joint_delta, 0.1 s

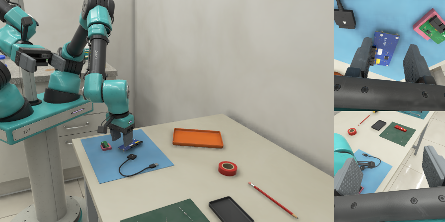R joints -16 -1 142 32 -42 130, 477 -261 334, 97 -2 -25, 2 -99 16, 94. L joints -32 58 96 -32 45 143, 606 -77 45, 1 11 -99, -99 10 0, 50. Camera 1186 -780 523, -46 81 -37, 86 50 4

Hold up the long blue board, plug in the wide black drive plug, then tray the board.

L504509497493493495500
